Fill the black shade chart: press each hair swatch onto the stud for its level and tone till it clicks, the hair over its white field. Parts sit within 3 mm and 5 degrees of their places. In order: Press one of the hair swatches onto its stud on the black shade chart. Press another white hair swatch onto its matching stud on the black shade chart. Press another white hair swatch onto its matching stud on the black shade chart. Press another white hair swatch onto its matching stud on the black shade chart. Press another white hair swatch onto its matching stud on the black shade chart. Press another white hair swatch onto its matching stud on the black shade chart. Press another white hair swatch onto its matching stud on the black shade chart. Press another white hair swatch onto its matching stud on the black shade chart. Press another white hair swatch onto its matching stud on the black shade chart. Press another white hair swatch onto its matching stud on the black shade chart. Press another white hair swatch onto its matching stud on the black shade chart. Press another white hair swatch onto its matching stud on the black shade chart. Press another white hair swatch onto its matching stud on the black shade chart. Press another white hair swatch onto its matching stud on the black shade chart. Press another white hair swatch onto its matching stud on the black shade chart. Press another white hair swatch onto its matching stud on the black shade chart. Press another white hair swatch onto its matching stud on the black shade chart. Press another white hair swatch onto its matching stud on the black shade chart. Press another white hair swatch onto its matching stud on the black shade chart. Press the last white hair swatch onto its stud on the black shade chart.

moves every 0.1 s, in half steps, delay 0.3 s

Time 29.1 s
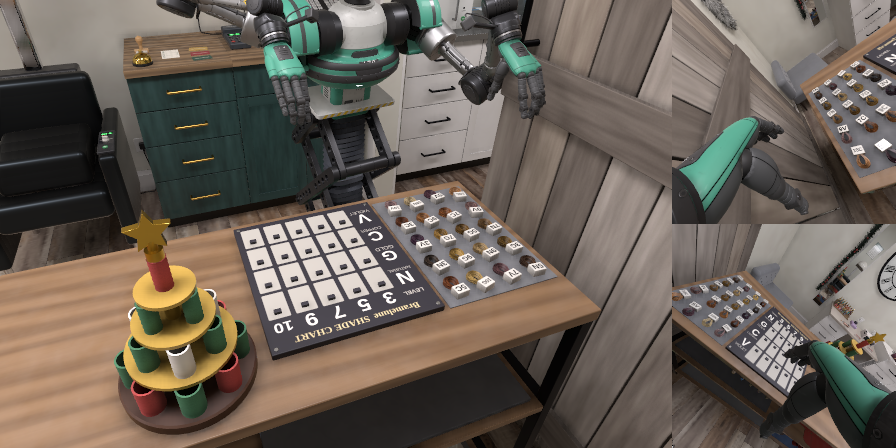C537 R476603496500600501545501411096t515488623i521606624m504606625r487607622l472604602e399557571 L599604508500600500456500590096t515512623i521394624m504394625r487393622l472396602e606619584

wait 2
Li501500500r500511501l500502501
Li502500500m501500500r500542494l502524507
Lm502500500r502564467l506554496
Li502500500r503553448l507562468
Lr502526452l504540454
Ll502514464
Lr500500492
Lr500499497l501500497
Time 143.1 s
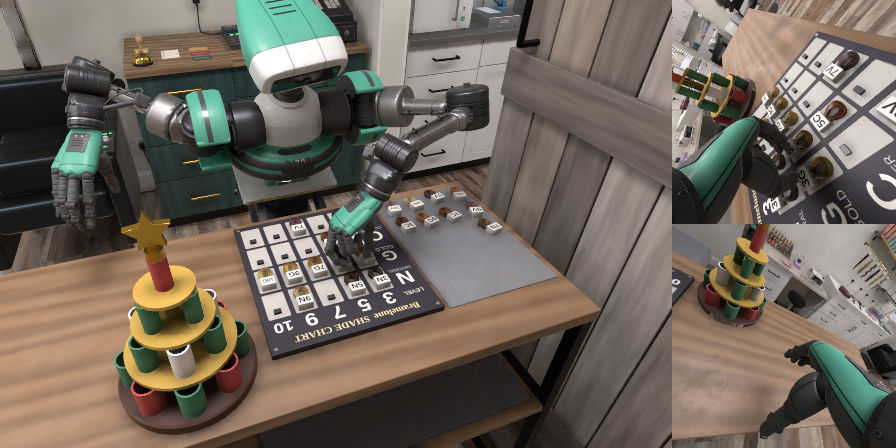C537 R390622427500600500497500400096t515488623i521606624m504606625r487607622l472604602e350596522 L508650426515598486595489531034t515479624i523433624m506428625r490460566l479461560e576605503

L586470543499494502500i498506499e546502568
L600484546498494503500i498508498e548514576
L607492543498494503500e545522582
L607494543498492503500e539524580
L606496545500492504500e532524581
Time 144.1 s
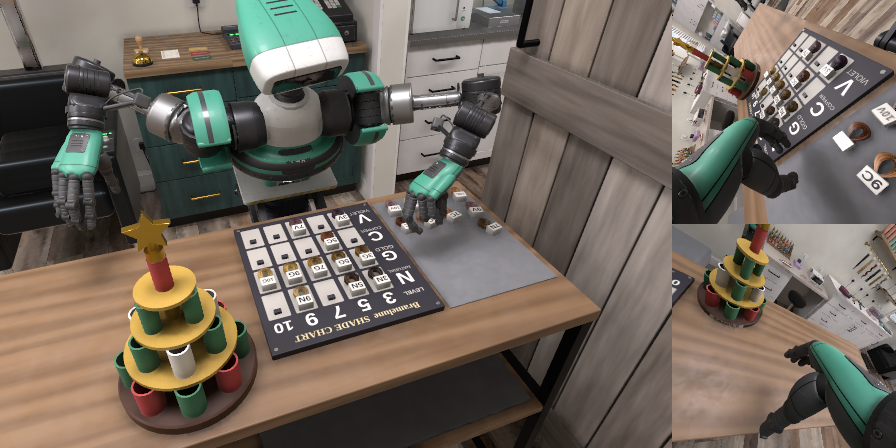C537 R390621427500600500497500400096t515488623i521606624m504606625r487607622l472604602e350596523 L549641443514598486591493540036t515479624i524427625m506428625r490460566l479461560e591609533

L601510544498492503500
L593514539500494504500
L573518530500494504500
L552520523
L525514512500498500500
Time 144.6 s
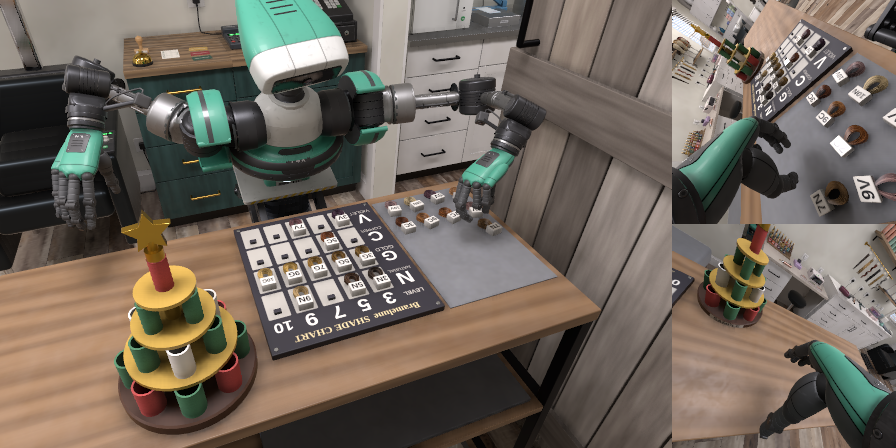C537 R390621427500600500497500400096t515488623i521606624m504606625r487607622l472604602e350596522 L577643455510598484589498546037t515479624i524427625m506428625r490460566l479461560e594616550

hold
L500500500
hold
L500502500
L501522498500498500500
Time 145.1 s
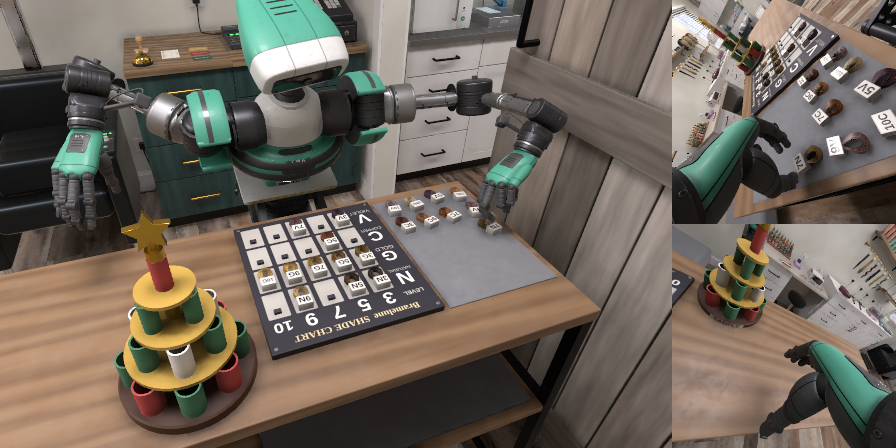C537 R390621427500600500497500400096t515488623i521606624m504606625r487607622l472604602e350596522 L588647460508598484587500549037t515479624i524427625m506428625r490460566l479461560e593618555

L499542497t500498500i500502500m501503500
L501544498t500495500i500504500m501505500
L500532500i500504500m500505500
L500518500t500495500i500504500m500506500
Lt500496500i500504500
Lt500496500i500504500
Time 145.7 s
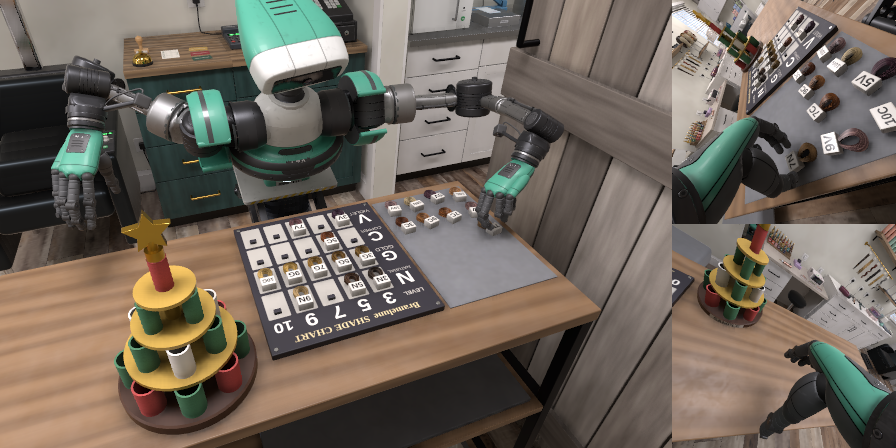C537 R390622427500600500497500400096t515488623i521606624m504606625r487607622l472604602e350596522 L589654459509598485587500550033t515478624i524429625m507430626r490460566l479461560e593620556

Lt500497499i499500500m500502499
Lt501493498i499502499m500504498r500500498l500500498
Lt501491498r500500497l501500497
L500496500t501491498i500504499m500505498
L499482502r500500497l501499497
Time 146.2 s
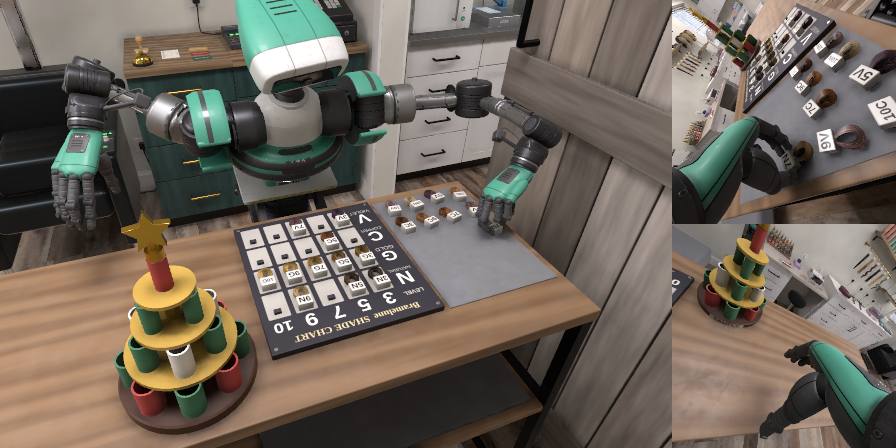C537 R390622427500600500497500400096t515488623i521606624m504606625r487607622l472604602e350596522 L589656459509598484587500550025t515474625i524433625m507434626r490460566l479461560e593620556

L494466499r500500497
L472462484500502500500l500500498
L447466467r500500497l500500498e504484470
L423474453500504500500e502476460
L409480445500506500500r500499497l500499498
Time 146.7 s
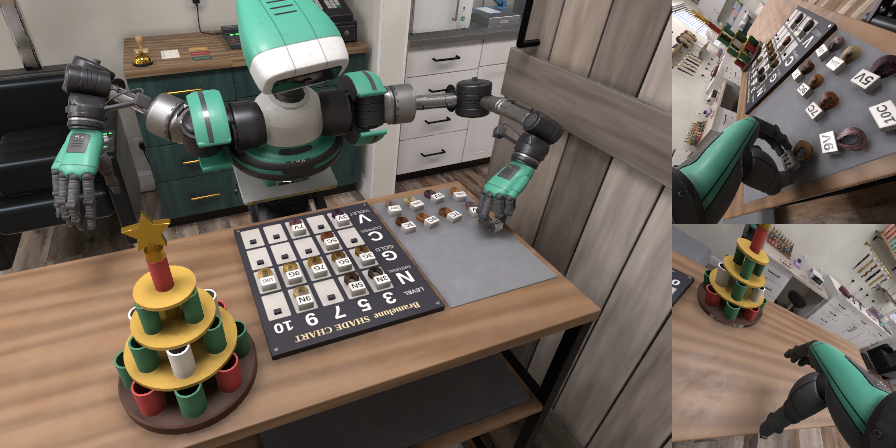C537 R390622427500600500497500400096t515488623i521606624m504606625r487607622l472604602e350596522 L588652459509598484587500550024t515473624i524433625m507435625r490460562l479460555e593619556

L403486444500506500500
L401488443500504500500
L401490443499504502500r500499498l500499498
L401492443499506502500e485478429
L404494442499506502500e480478426
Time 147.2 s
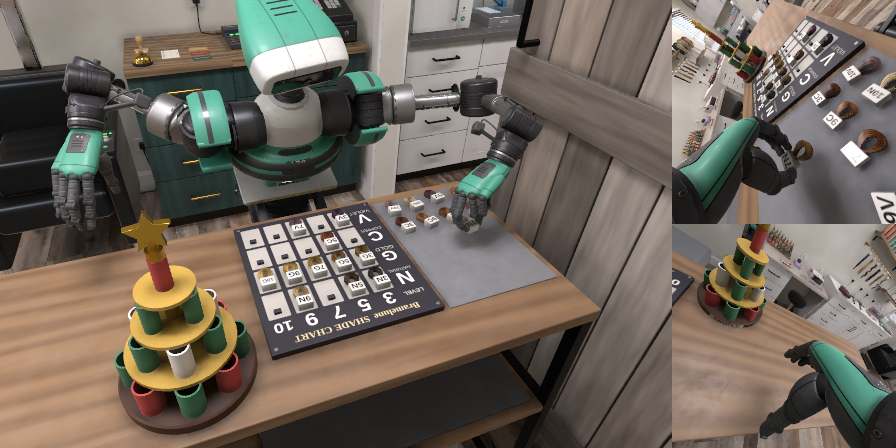C537 R390622427500600500497500400096t515488623i521606624m504606625r487607622l472604602e350596522 L569646447508598485589500546024t515473624i524433625m507435625r490459558l478459553e593614544

L402494441498506499500r500498499e476480426
L401498443498504499500e469480425
L401498443499504502500e463482423
L403498444499506502500e457486422
L403502444497506501500e452488424
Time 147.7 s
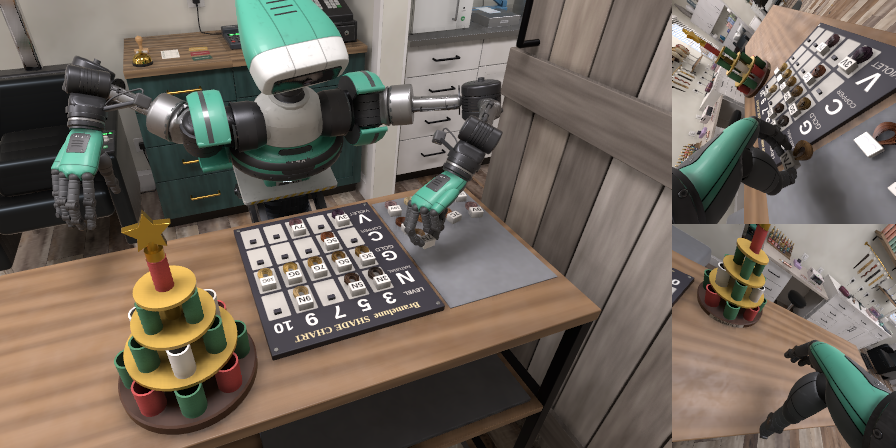C537 R390622427500600500497500400096t515488623i521606624m504606625r487607622l472604602e350596522 L542644432508599485591500542024t515473624i524433625m507435625r490458556l478458551e589609524

L402504441497506501500e444490424
L404506442e439496426
L412512449500504500500e438502432
L422514455498506499500e439500442
L443520467
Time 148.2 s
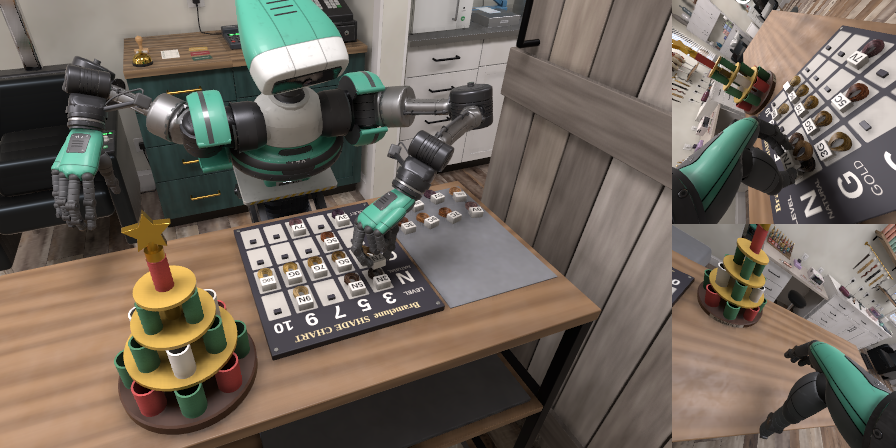C537 R390622427500600500497500400096t515488623i521606624m504606625r487607622l472604602e350596522 L516644417506598484593500537024t515473624i524433625m507435625r490457556l478458551e576605503

L462522478499502502500
L484516488499502502500
hold
L502498501
hold
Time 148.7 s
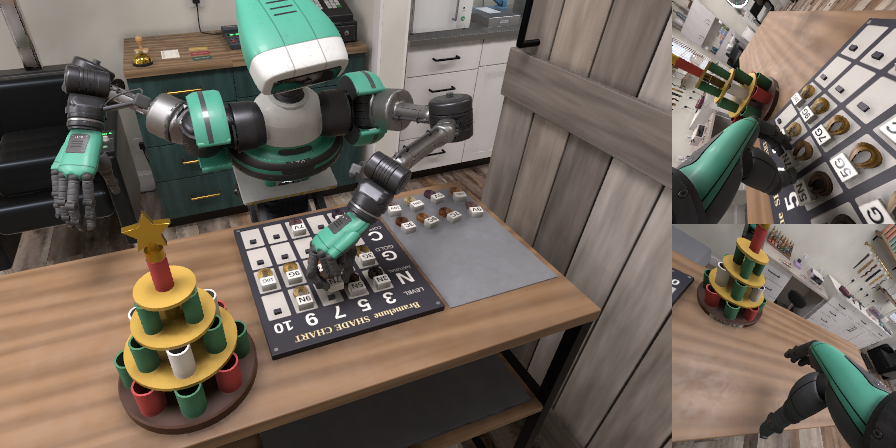C537 R390622427500600500497500400096t515488623i521606624m504606625r487607622l472604602e350596522 L498649406506599484594499534024t515473624i524433625m507435625r490457556l478458551e563606490

Lt500490497m499506498
L502502497500506500500t500486497i499506499m499507498
L501506494500510500500
L498510492t501486497
L497510494m500508497
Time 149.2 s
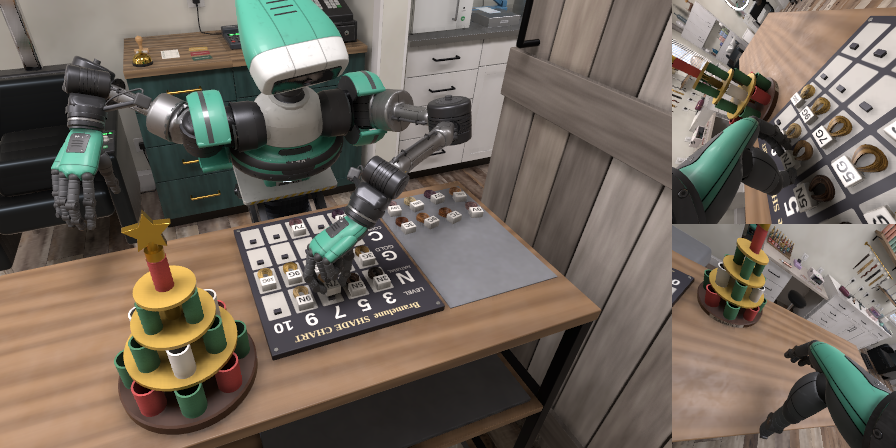C537 R390622427500600500497500400096t515488623i521606624m504606625r487607622l472604602e350596522 L497650406506598483594500533024t515473624i524433625m507435625r490457556l478458551e562607490

L499512497
L502512501
L501510503
hold
hold
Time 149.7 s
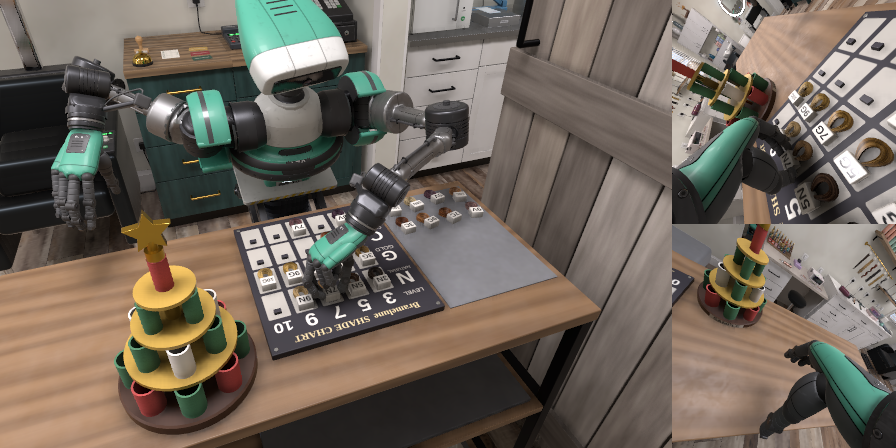C537 R390622427500600500497500400096t515488623i521606624m504606625r487607622l472604602e350596522 L497652404505598483596500529023t514472624i524433625m507434626r490457556l478458551e561609488

L500502500t501490497i500505499m499506498
Lt500497499i500502499m500502499
L500500500t500501500i500499500m500499500
Lt500501500i500498500
L502498501t500501500i500497500m500498500
L500494500t500502500i500497500m500497500
L500482500500500496500t500505500i500495500m500494500r500501501l500501501
L502470501503500490500i500497500r500501502
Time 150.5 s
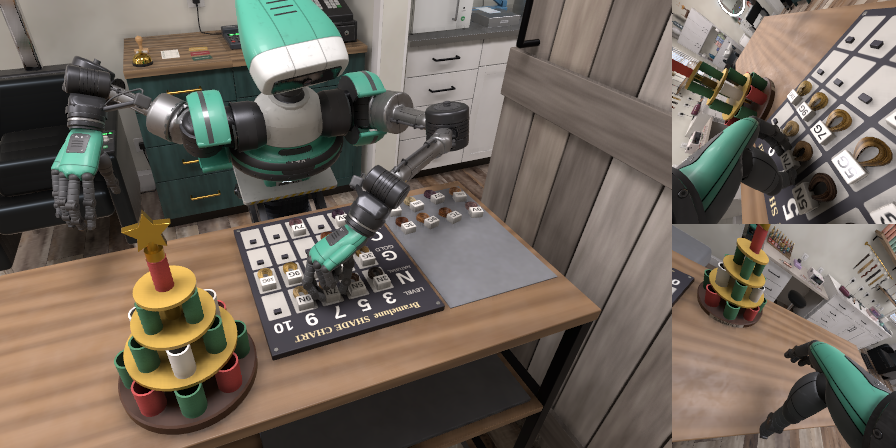C537 R390622427500600500497500400096t515488623i521606624m504606625r487607622l472604602e350596522 L497653404505598483596500529026t514474624i524432625m507433625r490457556l478458551e561609488

L516472500505500487500t501503500r500502506l501502505
L531482502505500484500r500501504l501501504e492476502
L532496500504500486500r500502507l501502504e495482501
L523504500503500490500l501502503
L509514501r500501505
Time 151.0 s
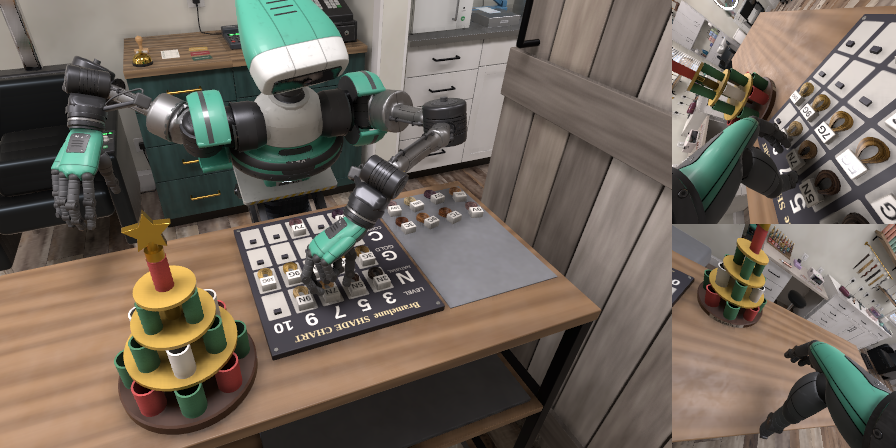C537 R390622427500600500497500400096t515488623i521606624m504606625r487607622l472604602e350596522 L499648404511598485596494529036t514479624i524428625m507427625r490458558l478460552e559606487

L502518501l500500502
L500532500
L502546501i500498501
L504546500i501495502l500499501
hold
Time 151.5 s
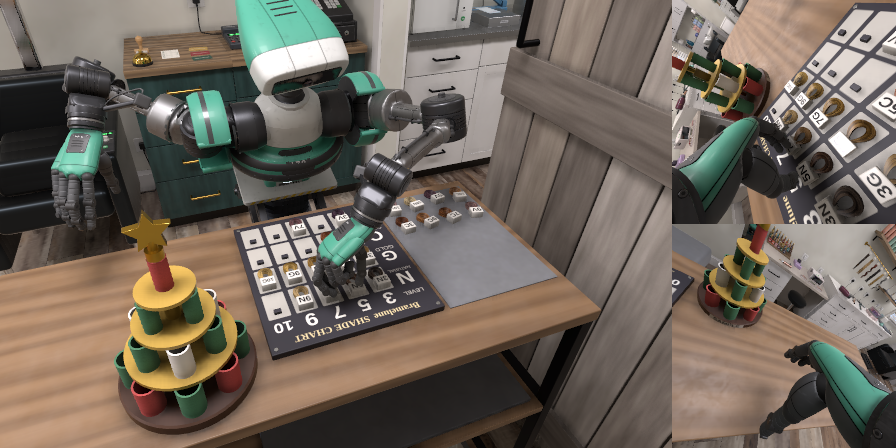C537 R390621427500600500497500400096t515488623i521606624m504606625r487607622l472604602e350596522 L504649404518598487595487529036t515479624i524429625m507427625r491460566l479462558e559605488

Li502491503
L512542500i503489504
L512536500i503487504
L512508500i504486504
L511478504504500493500i504486504e495478504
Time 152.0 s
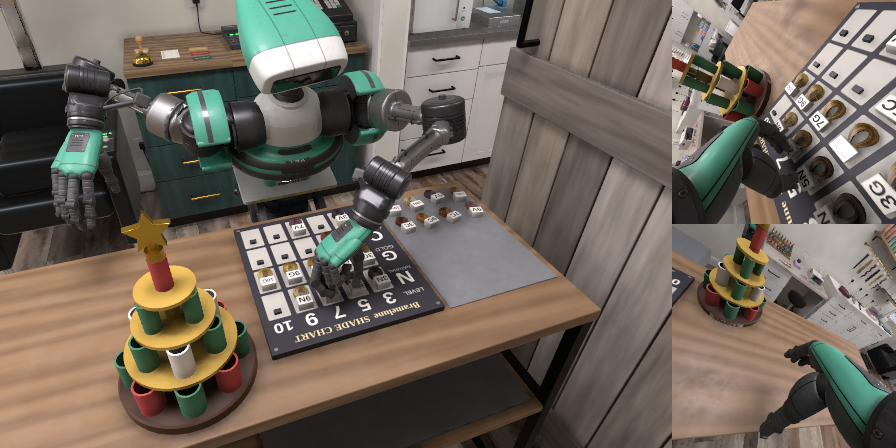C537 R390622427500600500497500400096t515488623i521606624m504606625r487607622l472604602e350596522 L502650404515598485595490529033t515479624i522434623m506428625r491460566l479461559e559606488

L520464525i504488502e518472522
L532456553498498499500i501497500e547472543
L547468575498496503500i498506499e571486564
L555482585499496506500i497508499e578492577
L560494588499496506500i498506499
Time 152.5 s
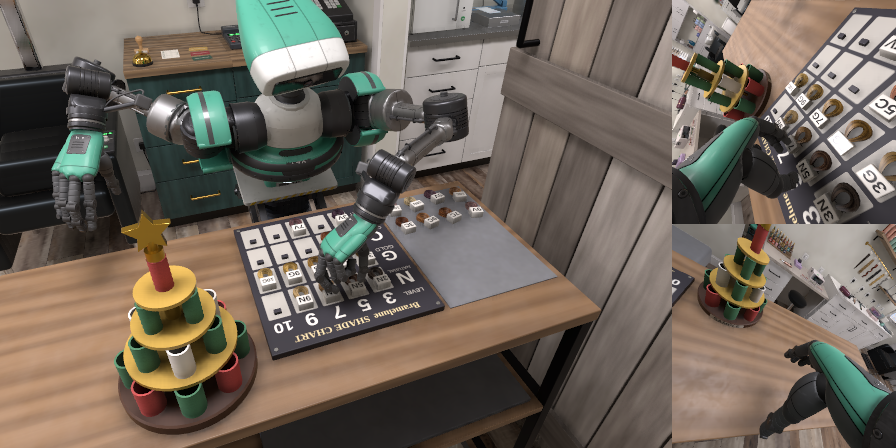C537 R391622426500600500497500400096t515488623i521606624m504606625r487607622l472604602e350596522 L506646406517598488595487529040t515479624i526420627m507427625r491460566l479461559e561603489

L559498589499496506500
L557500590499496506500
L557502590500496504500
L559504589500496504500e547522599
L559506589499496506500e540526604
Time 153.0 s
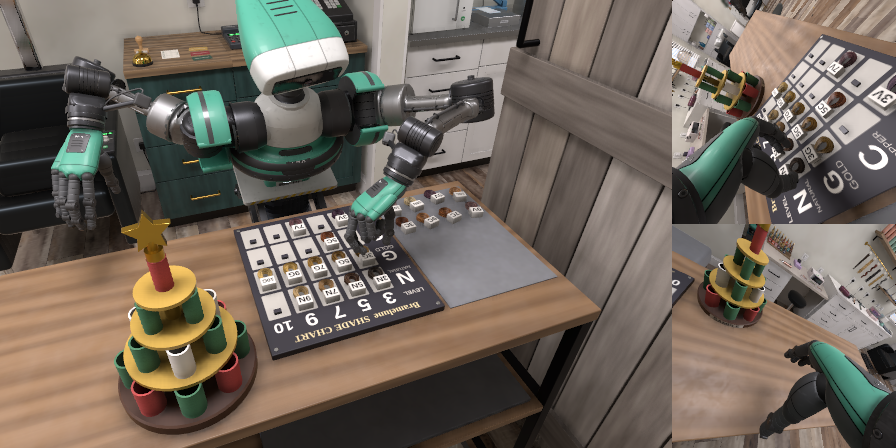C537 R390621427500600500497500400096t515488623i521606624m504606625r487607622l472604602e350597522 L519642428513598485594492533037t515479624i524427626m507427625r491460566l479461559e580603510

L557510586500496507500e531532603
L551518580501496505500e521536595
L540520562500496504500e511530580
L529522542
L515514522501498503500
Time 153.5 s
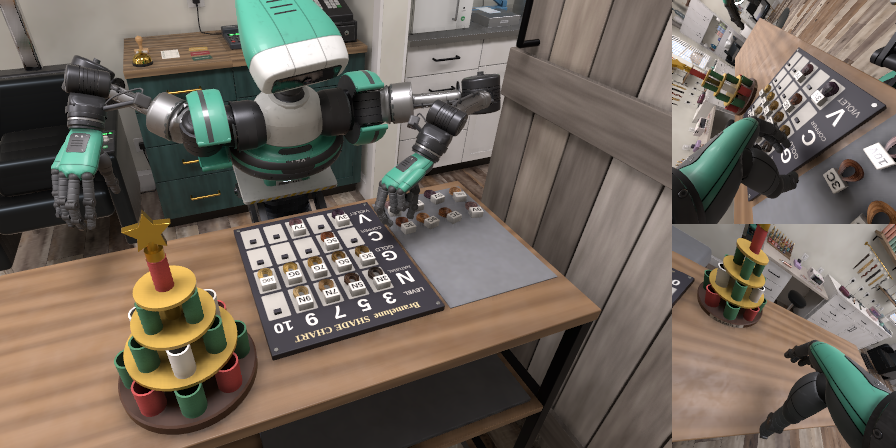C537 R390622427500600500497500400096t515488623i521606624m504606625r487607622l472604602e350596522 L534643451509598484593498537037t515479624i524427626m507427625r491460566l479461559e592610537

hold
hold
hold
L501522498
L501542498501502498500t500498500i500504500m500503500
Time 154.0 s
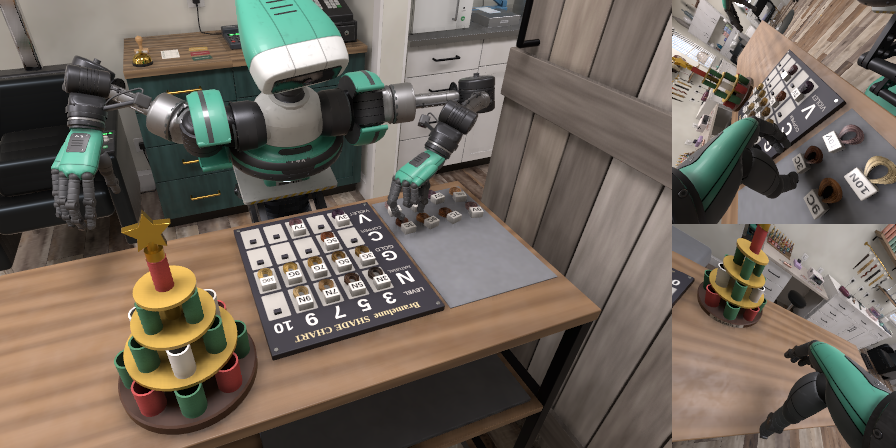C537 R390621427500600500497500400096t515488623i521606624m504606625r487607622l472604602e350596523 L540647461506598483592501539037t515479624i524427626m507427625r491460566l479461559e593615551

L503544499t500496500i500506500m500505500
L501532498t500496500i500506500m500505500
L500518500t500496500i500506500m500505500
Lt500496500m500505500
Lt500496500i500502500
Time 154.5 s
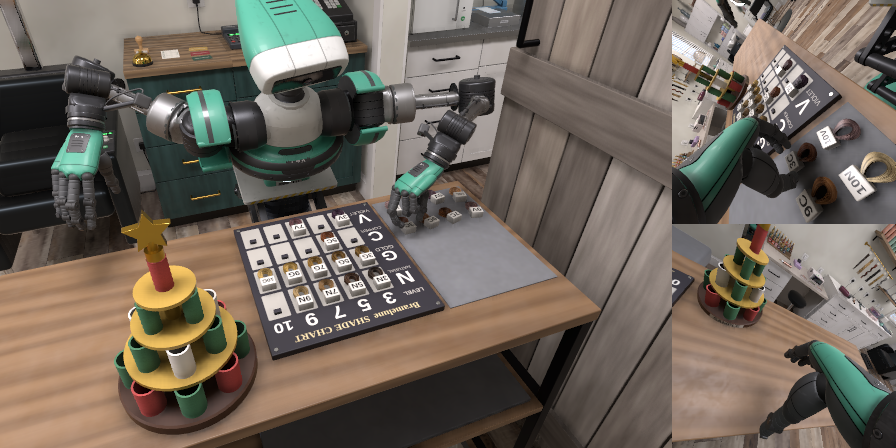C537 R390622427500600500497500400096t515488623i521606624m504606625r487607622l472604602e350596522 L540654461507598484593500538033t515478624i524430626m507429625r491460566l479461559e594616551

Lt500497499i500503499m500501499
Lt501493498i499505498m500502498r500500497l500500498
Lt501492498m500503498l501500497
L500498500t501491498i499505499m500504499
L500482500r500500497l501499497
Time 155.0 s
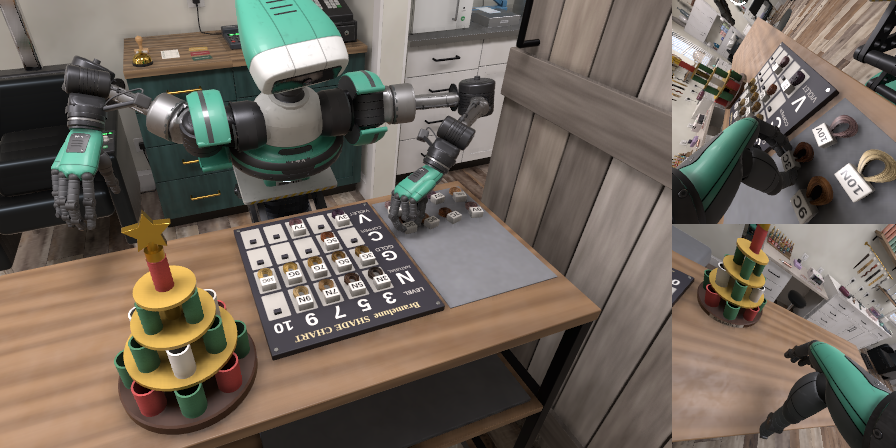C537 R390622427500600500497500400096t515488623i521606624m504606625r487607622l472604602e350596522 L540656461507598484592500538025t515475625i524434626m507434626r491460566l479461559e594617551

L497466498
L482458492r500500497l500500498
L462458485500502500500r499500497l500500498
L440464477e496470447
L425474470500502500500r500499497l500499498e491466435
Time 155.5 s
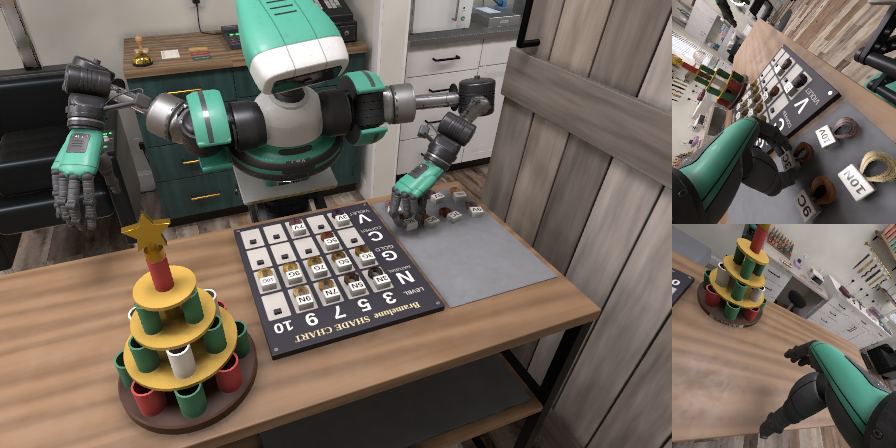C537 R390622427500600500497500400096t515488623i521606624m504606625r487607622l472604602e350596522 L540653461507598484592500538024t515474624i523435626m507435625r491460562l479460555e594616550

L418486467500504500500e483466430
L415496467e483470430
L423506470499502502500r499499498l500499499
L434516474499502502500
L454524483499504502500
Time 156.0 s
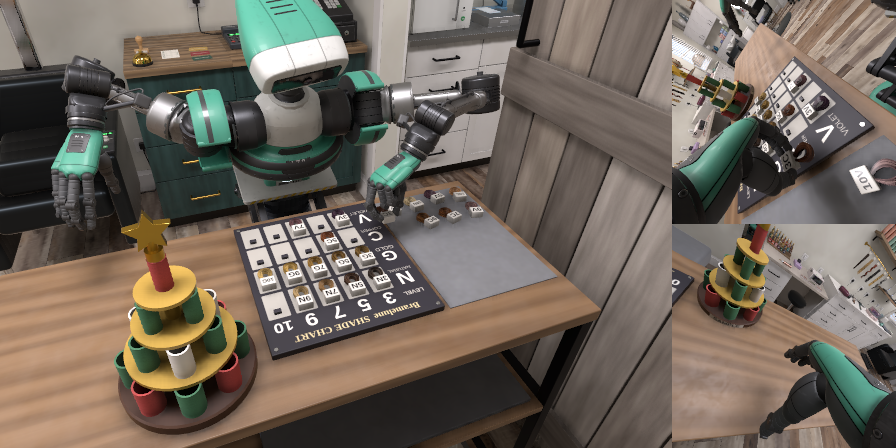C537 R390622427500600500497500400096t515488623i521606624m504606625r487607622l472604602e350596522 L524645454507598484593499536024t515474624i523435626m507435625r490459558l479459552e592609536

L474528492m499503499r500498499
L492518498
hold
L500500500
hold
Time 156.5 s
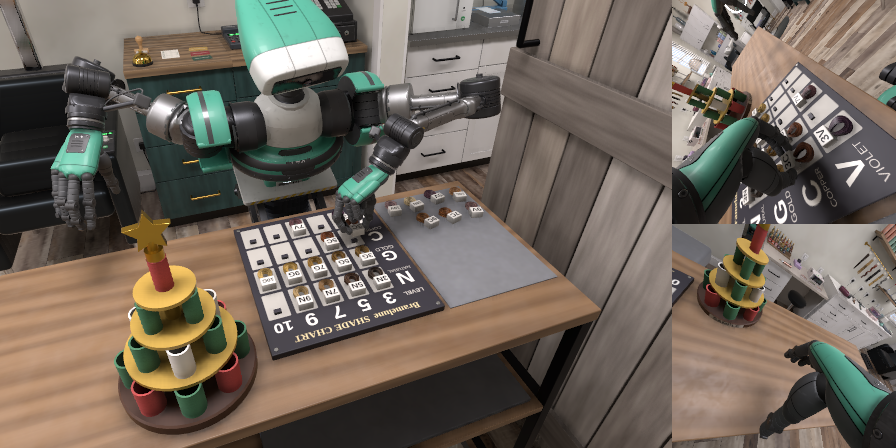C537 R390622427500600500497500400096t515488623i521606624m504606625r487607622l472604602e350596522 L510649448506599484594500534024t515474624i523435626m507435625r490458556l478458551e587606523

Lt501490498i500506499m500504499
L498502499t501486497i499508498m500506498
L496504495
L495506493t501485497i499509498m500507498
L496510491t502485496i499509497
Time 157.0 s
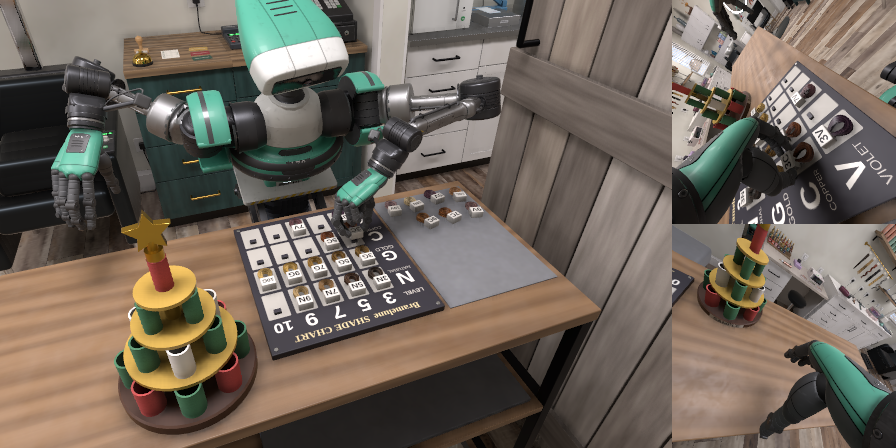C537 R390622427500600500497500400096t515488623i521606624m504606625r487607622l472604602e350596522 L509650448506599484594500534024t515474624i524435626m506435625r490457556l478458551e588607522

L498512496
L502514501
L501512503
hold
hold
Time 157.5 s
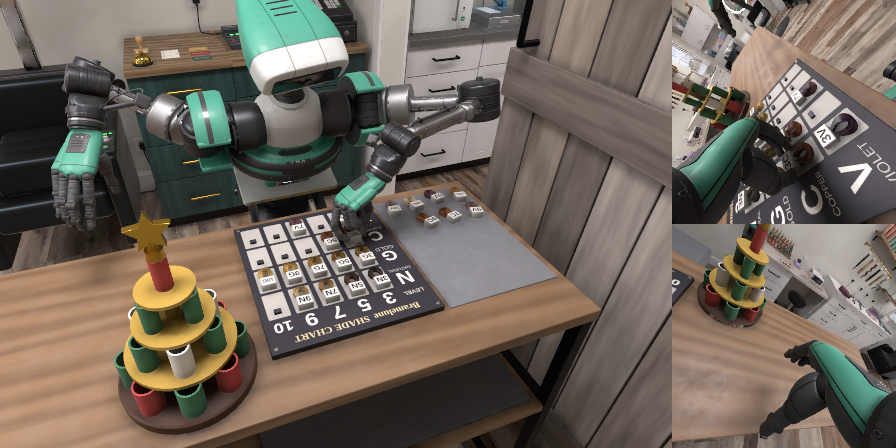C537 R390622427500600500497500400096t515488623i521606624m504606625r487607622l472604602e350596522 L508652447506599484594500534023t515474624i524436625m506436625r490457556l478458551e587607521

L500502500t501492498i499504499m500503499
Lt500499500i500499500m500500501
L500500500t500501500m500499500
Lt500501500i500498500m500498500
L502498501t500502500i500498500m500498499
L500496500501500498500t500502500i500497500m500497500
L498482499500500496500t500505500i500493500m500493500r500502504l500501502e492480493
L500470500502500492500t501503500i500494500m500494500r500501503l501503503
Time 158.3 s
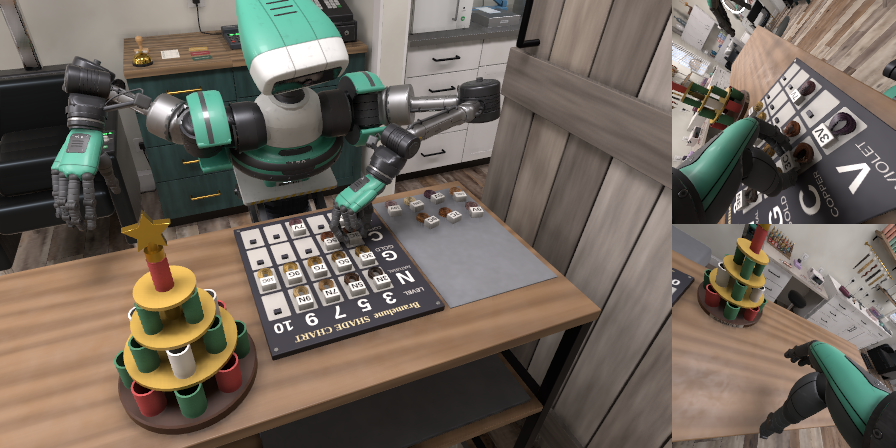C537 R390622427500600500497500400096t515488623i521606624m504606625r487607622l472604602e350596522 L508653447506599484594500534027t514476624i524434625m507434626r490457556l478458551e587608521

L518472501504500486500t501501500r500502507l501502505
L535482504505500484500l500501503
L533494503505500487500r500500504l500500502
L522504501505500491500r500500502l500500502
L511514502503500495500r500500502l501501502
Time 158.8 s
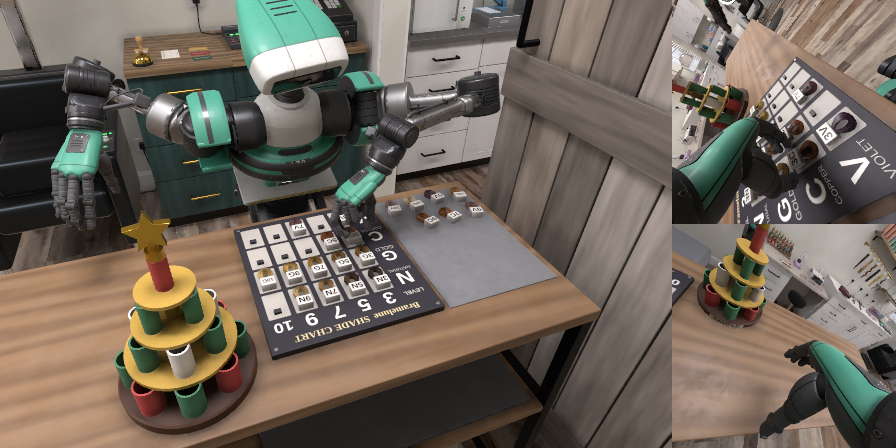C537 R390622427500600500497500400096t515488623i521606624m504606625r487607622l472604602e350596522 L511648447513598486594492534037t515480624i524427625m507427625r490459561l479461555e586604520

L504520500r500500502l501500502
L500528500r500500502l500500502
L502540501
L504540500r500501501l500500501
Li501494503
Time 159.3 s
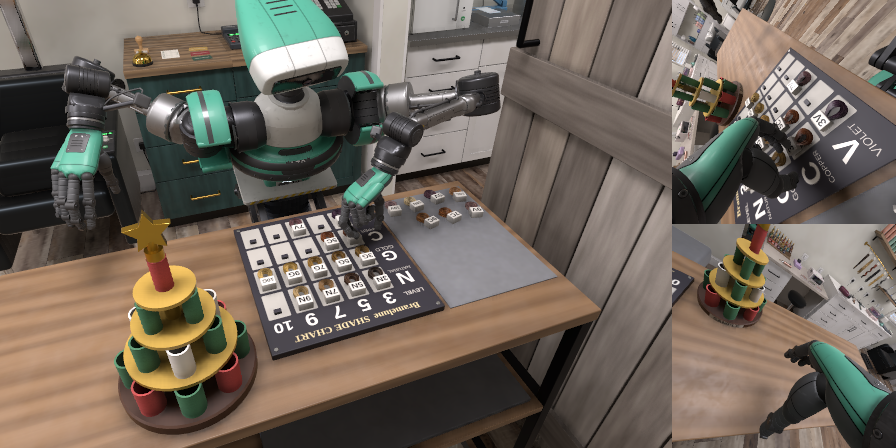C537 R390621427500600500497500400096t515488623i521606624m504606625r487607622l472604602e350596522 L515649447518598488593487534036t515479624i523429625m507427625r490459565l479461558e586603520

Li502492503
Li502490504
L511530502i503489504
L511504502i503488504e498488503
L514478504i503487504
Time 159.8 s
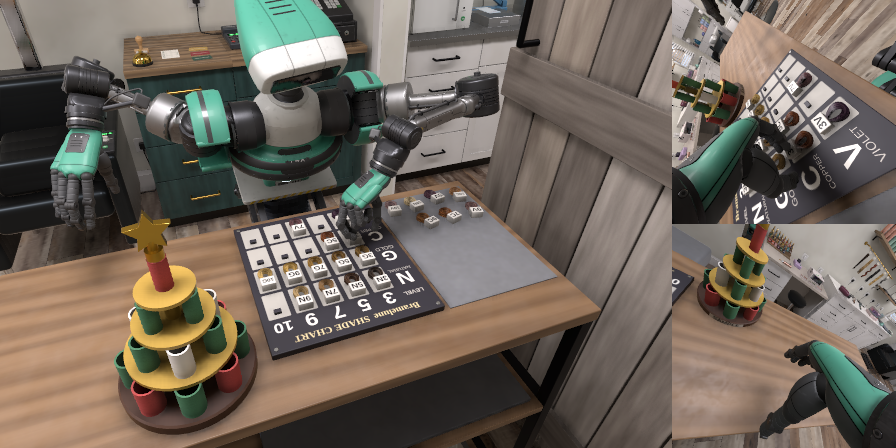C537 R390622427500600500497500400096t515488623i521606624m504606625r487607622l472604602e350596522 L514650447516598486593489534034t515479624i522433623m507427625r490460566l479461559e586605520

L530462513500496496500
L551456524497492501500i500499500
L573468537495488504500i499506499
L588484544496486507500i499507498
L594496545498484508500e521534595
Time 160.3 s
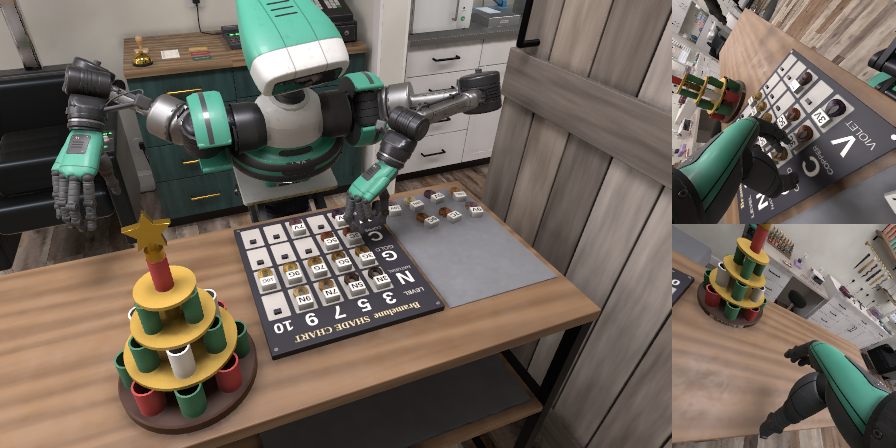C537 R391622426500600500497500400096t515488623i521606624m504606625r487607622l472604602e350597522 L519645449518598488593487536040t515479624i525420627m507427625r490460566l479461559e587603523

L594504545498484508500i499502499e515536599
L588510544496486507500
L581514540496486507500
L563522531499488506500
L544524520500490504500
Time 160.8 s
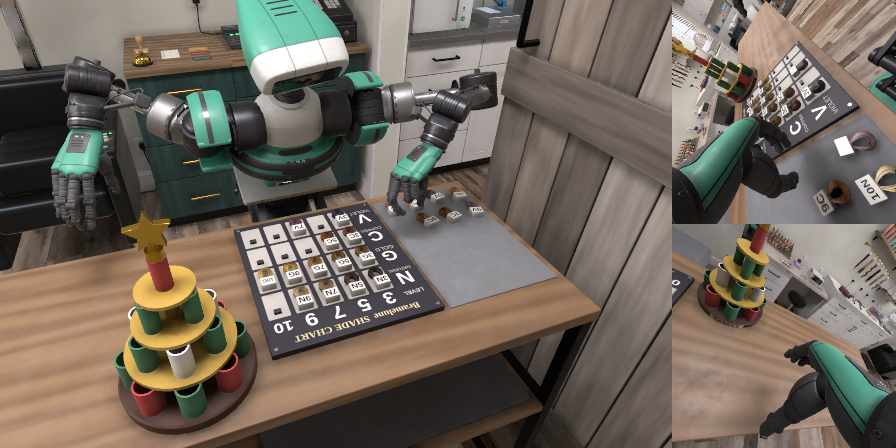C537 R390621427500600500497500400096t515488623i521606624m504606625r487607622l472604602e350596522 L542642460513598486588495548037t515479624i524427625m507427625r490460566l479461559e593611547

L520518509
L506506501500498500500
L500500500
hold
L500504500
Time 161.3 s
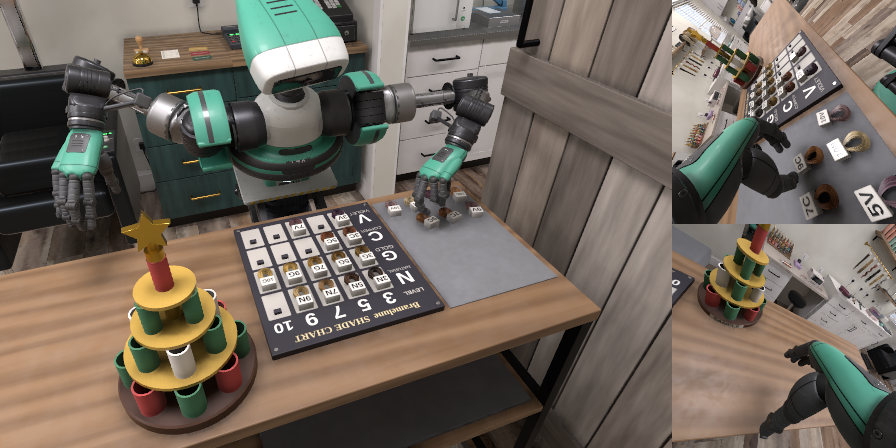C537 R390621427500600500497500400096t515488623i521606624m504606625r487607622l472604602e350596522 L554647466509598485584500555037t515479624i523427625m507427625r490460566l479461559e592619562

L500522500
L500540500t500497500i500502500m500503500
L500542500t500495500i500504500m500505500
L500532500i500504500
L500518500500498500500t500495500i500504500m500505500
Lt500496500i500504500m500505500
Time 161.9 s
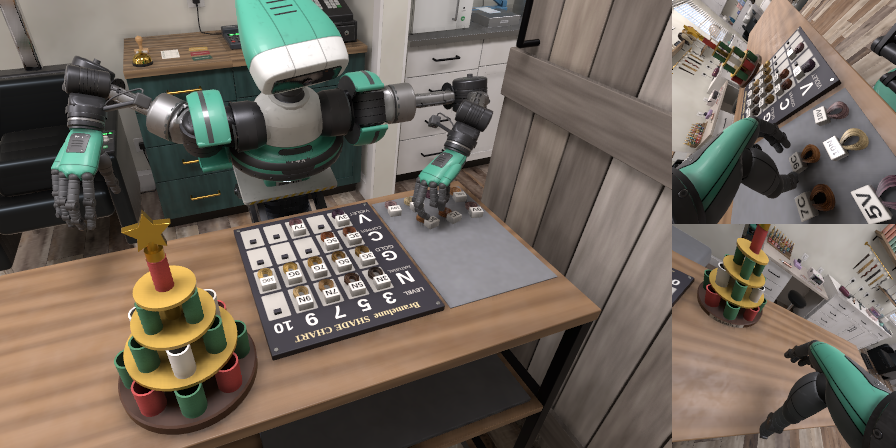C537 R390622427500600500497500400096t515488623i521606624m504606625r487607622l472604602e350596522 L554651466510598485583500555036t515479624i523428625m507427625r490460566l479461559e592620563

Lt500496500i500504500
Lt500498499i500501500m500501499
Lt500493498i500502499m500502498r500500498l500499498
Lt500491497m500503498r500500497l501500497
L500498500i500504499m499504499l501499497
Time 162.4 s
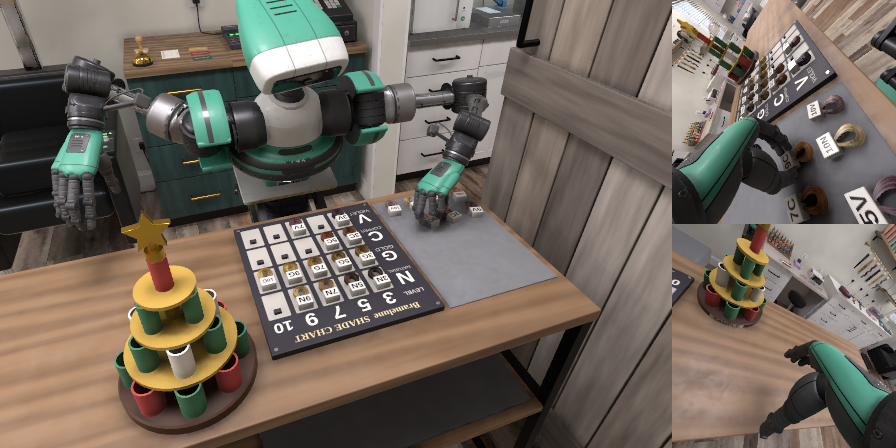C537 R390622427500600500497500400096t515488623i521606624m504606625r487607622l472604602e350596522 L554656466510598485583500556025t515474625i524433626m507434626r490460566l479461559e592621564

L500484500t501492498r500500497l501499497
L496466500r500500497
L474462490500502500500i499504499m500505499r500500497l500500498
L447466479500504500500r500500497l500500498
L422474471500508500500
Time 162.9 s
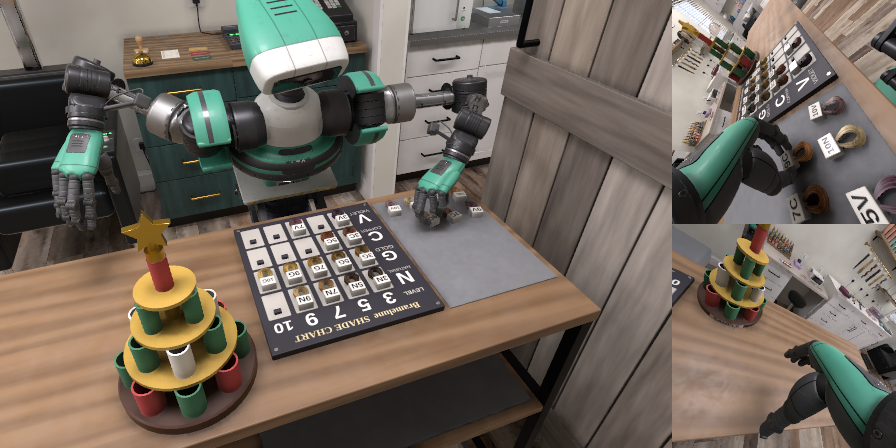C537 R390622427500600500497500400096t515488623i521606624m504606625r487607622l472604602e350596522 L554654466510598485583500556024t515472624i524433625m506433625r490460563l479460556e592620563

Re500502500 L409478466500508500500r500499497l500499498e502462428
L402486462500508500500e498456420
L402488462500508500500e492460417
L399492463499508502500r500499498l500499498e484462412
L399494463499508502500e478462414
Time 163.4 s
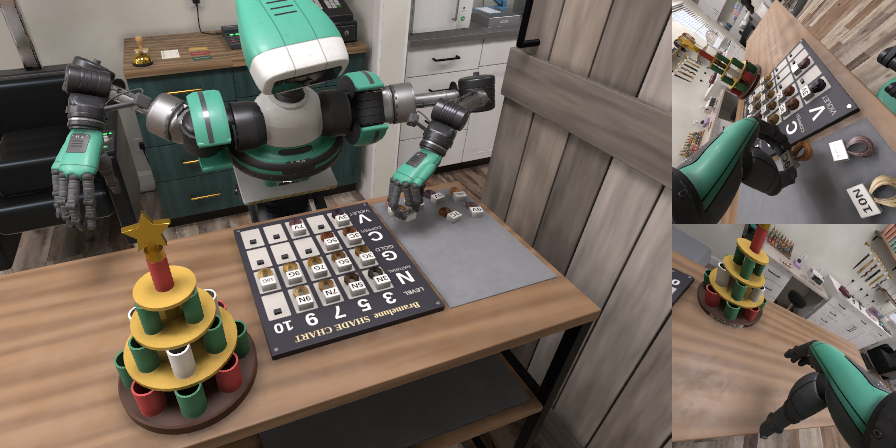C537 R390622427500600500497500400096t515488623i521606624m504606625r487607622l472604602e350596522 L537646459509598485586499552024t516472624i523433625m506434625r490460559l479459553e593614551

L401494464499508502500
L401496464499508502500t500493499r499499499
L399500463499508502500e456472412
L400500461497508501500e448472415
L402502462497508501500e443478419
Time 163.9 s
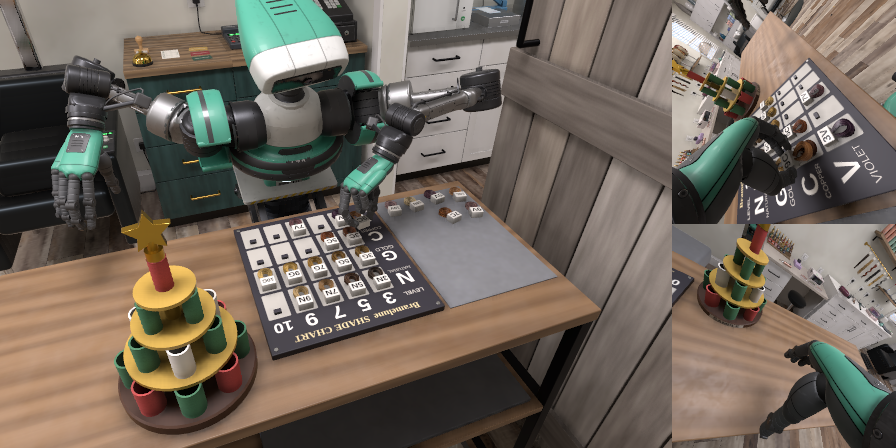C537 R390621427500600500497500400096t515488623i521606624m504606625r487607622l472604602e350596523 L510644449508599485589499545024t516472624i523433625m506434625r491459556l478458551e588603527

L401506464499510502500e438482423
L409512466499508502500
L420516470499508502500
L443520479497506501500
L464524486497506501500
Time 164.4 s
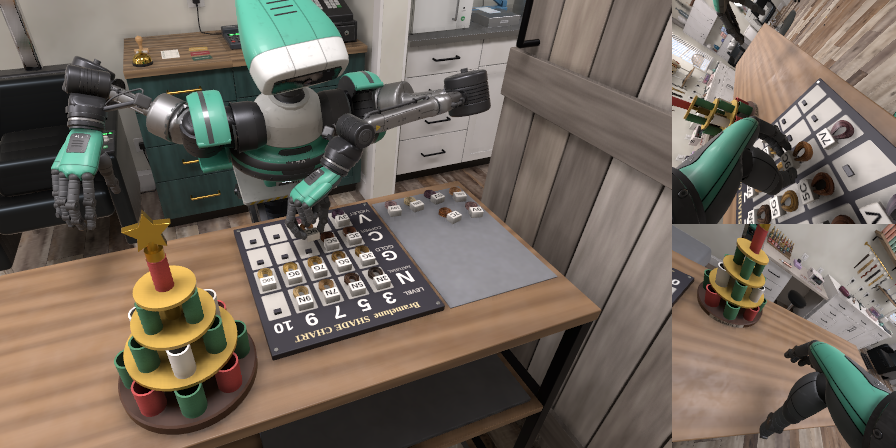C537 R390622427500600500497500400096t515488623i521606624m504606625r487607622l472604602e350596522 L484646440507599485593499538024t515473624i523433625m506434625r490458556l478458551e574597505

L483514493
hold
hold
L502500501
Lt500490498m500505498r500499500
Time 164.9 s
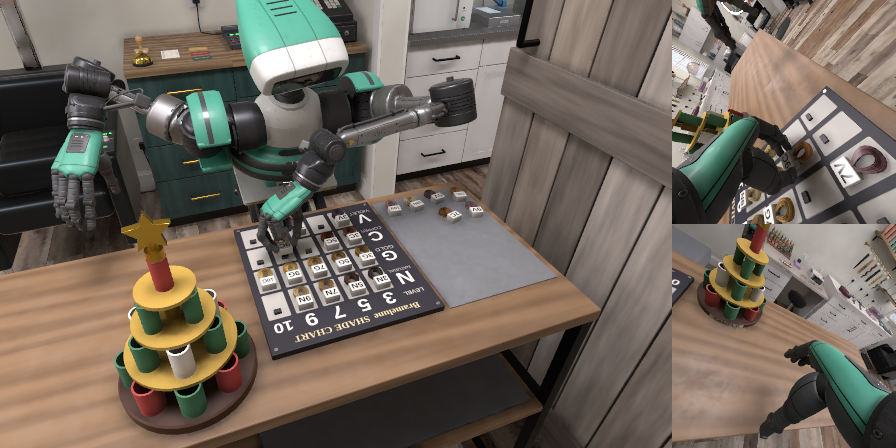C537 R390622427500600500497500400096t515488623i521606624m504606625r487607622l472604602e350597522 L473650435506598483594500533024t515473624i523433625m506434625r490458556l478458551e564598494

L502502497500504500500t500487496i499506498m500506497
L501506494500506500500t500486496m500507497
L501508491i499507498
L499508490
L499512495i500506499e497498498
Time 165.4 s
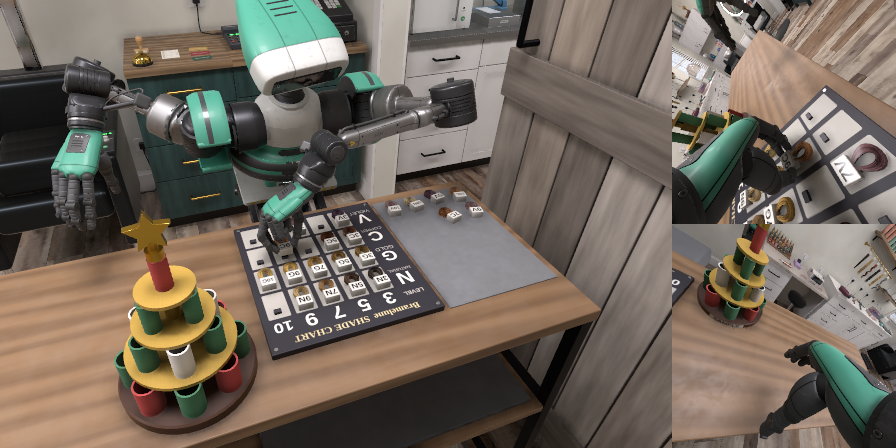C537 R390622427500600500497500400096t515488623i521606624m504606625r487607622l472604602e350597522 L473651435506598483595500532023t515472624i523434625m506434625r490457556l478458551e564599494

L499514502
L501508503
hold
hold
Lt501493499i499503500m500504499
